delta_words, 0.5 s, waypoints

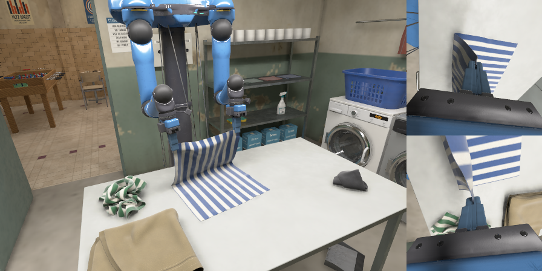R -133 425 887, 14 98 -11, 50 -17 -85, 2. L 147 425 1054, 3 98 -18, 52 -17 -84, 2. Base. Camera 1476, -1 39 92, 100 3 0

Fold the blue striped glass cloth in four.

R right 25 down 32 near 52 tipaway 5 close 2 L right 28 down 32 near 52 tipaway 3 tipleft 5 close 2 B500500500
